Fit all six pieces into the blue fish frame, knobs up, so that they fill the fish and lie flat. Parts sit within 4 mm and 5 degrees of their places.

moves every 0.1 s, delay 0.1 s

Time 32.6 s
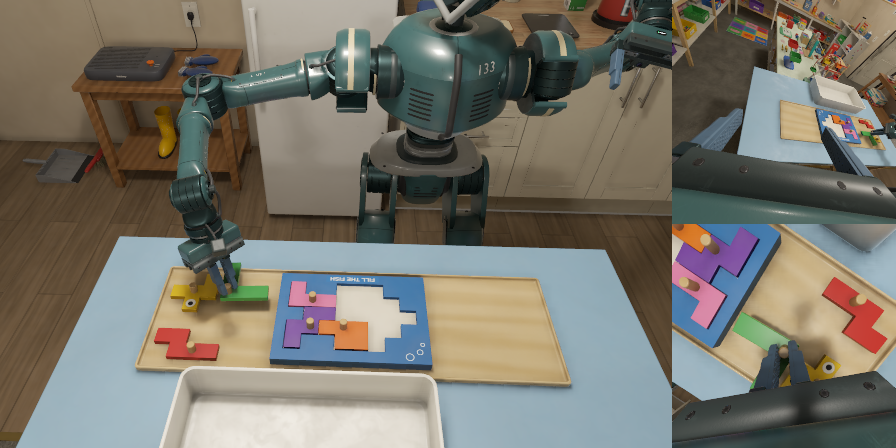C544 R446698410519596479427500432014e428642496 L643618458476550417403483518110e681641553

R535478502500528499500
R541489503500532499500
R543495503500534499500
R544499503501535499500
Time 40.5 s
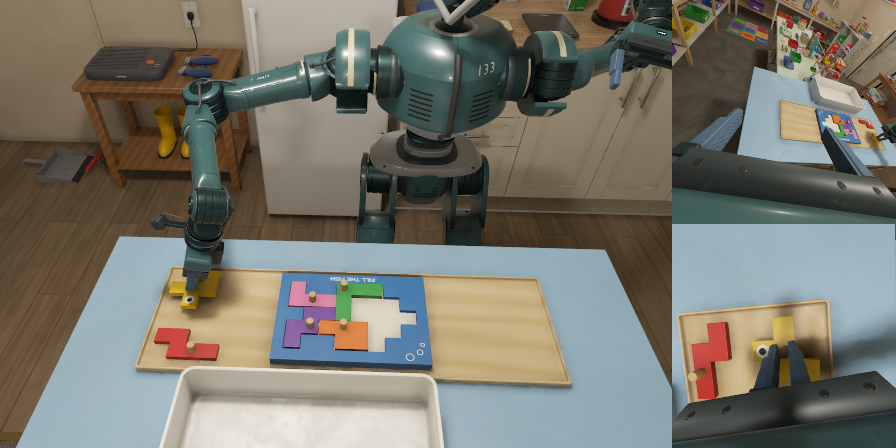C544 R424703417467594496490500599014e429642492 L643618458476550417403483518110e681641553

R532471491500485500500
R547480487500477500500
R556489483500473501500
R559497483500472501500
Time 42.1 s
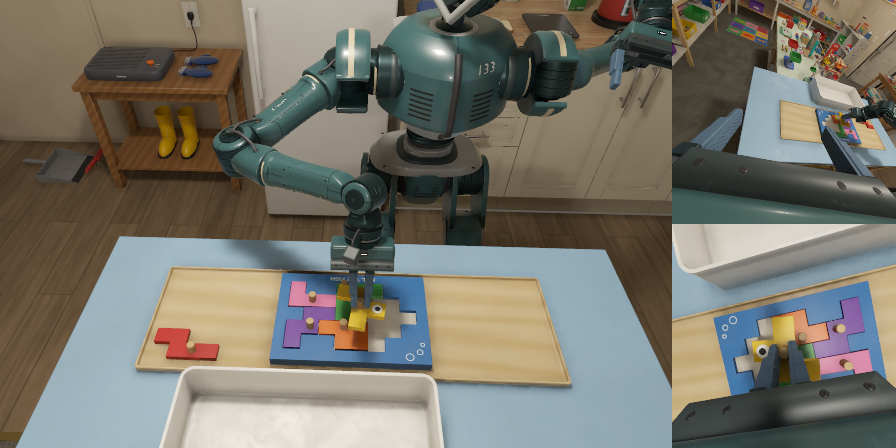C544 R513691393500594467400500500014e452649454 L643618458476550417403483518110e681641553

R509508498500495500500
hold
hold
hold
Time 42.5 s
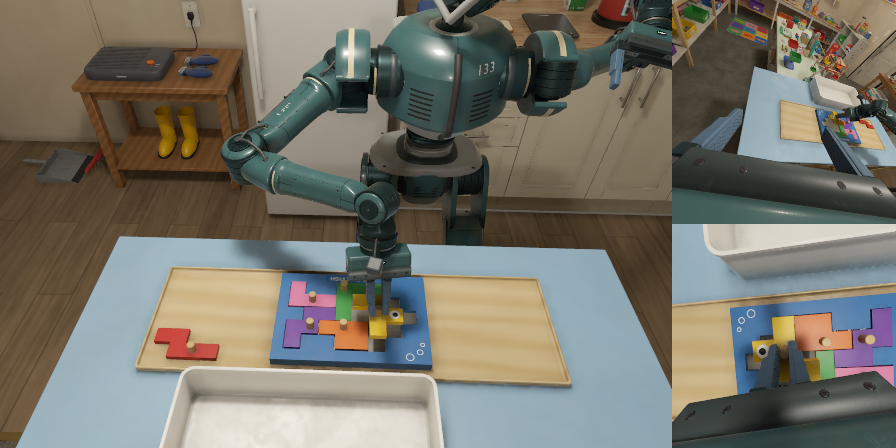C544 R519695392504594467401500490014e455650452 L643618458476550417403483518110e681641553

hold
hold
hold
R499500500
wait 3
R501504498501500499500
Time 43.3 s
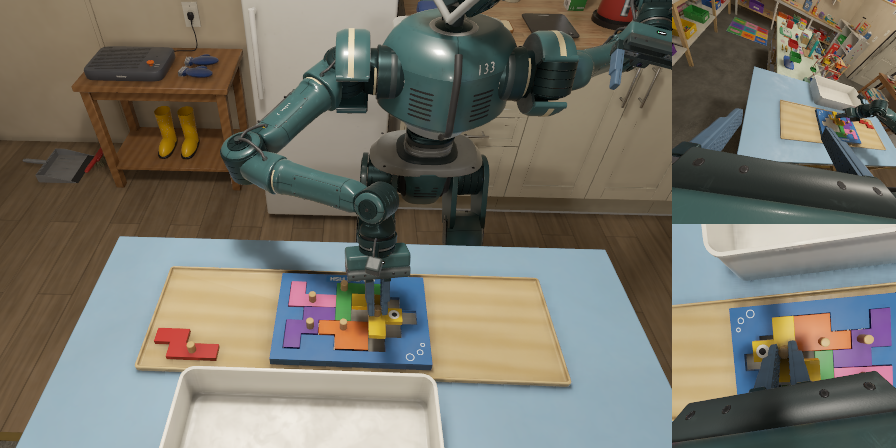C544 R518694392504594467400500490014e455650452 L643618458476550417403483518110e681641553

R501509497
R501513498
R500514499
R500514500
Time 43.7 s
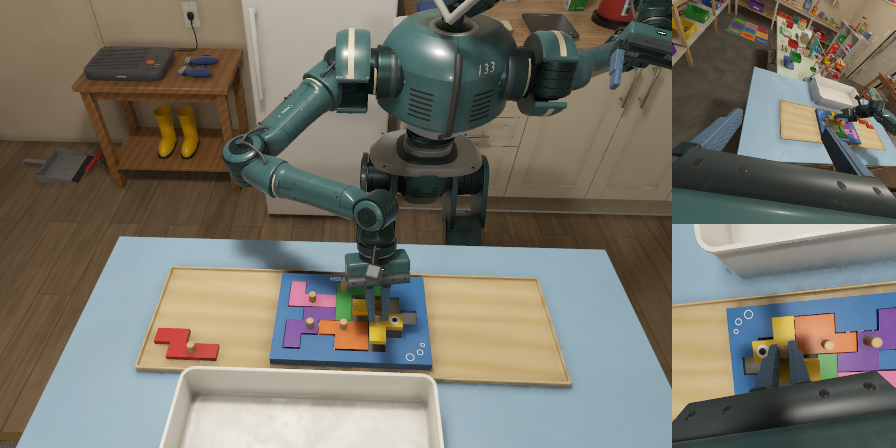C544 R518698391504595468400501490014e456652452 L643618458476550417403483518110e681641553

R500512500
R500509500
R500508500
R500506500
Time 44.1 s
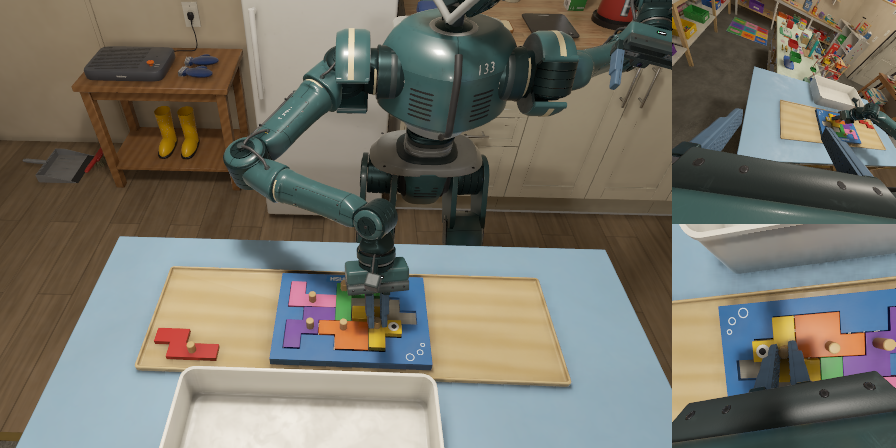C544 R518703391504595468400501490014e456654453 L643618458476550417403483518110e681641553

R500504499
R500502499
hold
hold
R500501500500500500510
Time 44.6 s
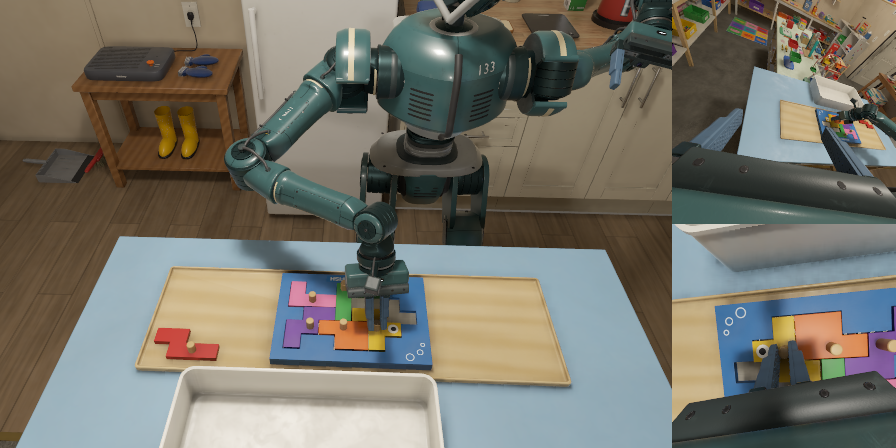C544 R518705391504595468400501490014e456655453 L643618458476550417403483518110e681641553

R500501500500500500509
hold
hold
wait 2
R500490500
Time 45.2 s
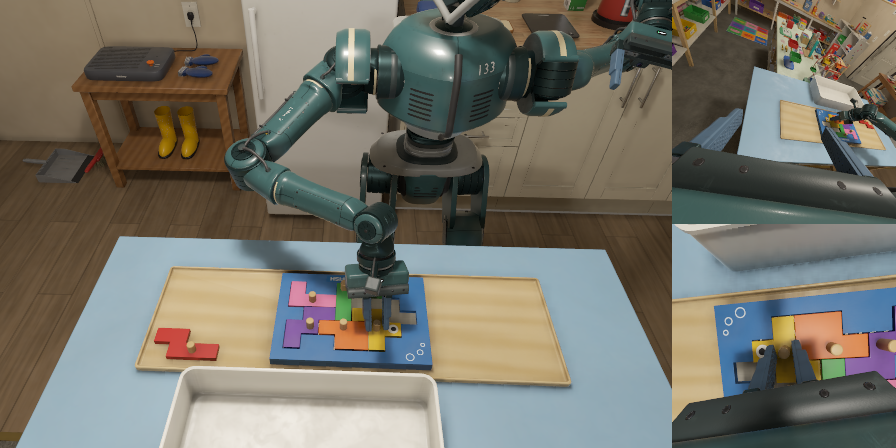C544 R518705391504595468400501490023e456655453 L643618458476550417403483518110e681641553

R498479500500501500500
R487474498500506500500
R472477497500512500512
R454484494500520499500
